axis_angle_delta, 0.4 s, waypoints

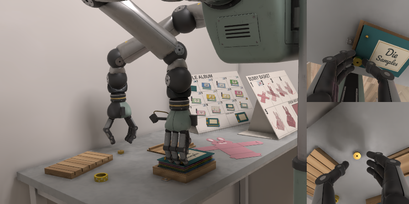R 625 -47 59, -1 0 -100, -46 -89 1, 44, tips 0 -32 145, 23 30 147, 0 30 146, -23 30 146. L 283 38 67, 0 0 -100, 19 -98 0, 20, tips 0 19 145, 23 -15 146, 0 -19 147, -23 -15 146. Base. Camera -289 830 376, 64 -76 -14, -77 -64 -4

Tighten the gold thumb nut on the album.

right position: 0.0 0.0 0.0; rotation: -1.00 -0.09 -0.03 0.1; gripper: 4.4; thumb: 0.0 0.0 0.0; index: 0.0 0.0 0.0; middle: 0.0 0.0 0.1; ring: 0.0 0.0 0.1
left position: -0.2 -0.1 0.0; rotation: 0.00 0.00 -1.00 52.7; gripper: 0.6; thumb: 0.0 -0.2 -0.1; index: 0.0 0.0 0.0; middle: 0.0 0.3 -0.1; ring: 0.0 -0.1 0.0
base: 0.0 0.0 0.0
